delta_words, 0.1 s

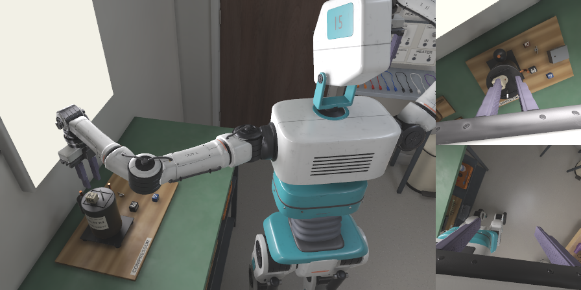R 510 555 1088, 0 100 0, 99 0 10, 128. L -426 836 820, 0 100 1, 51 0 86, 34. Base. Camera 1090, 0 64 77, 100 0 0

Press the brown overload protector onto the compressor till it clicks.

R right 0 L left 9 down 4 away 46 cw 26 open 6 B500500500
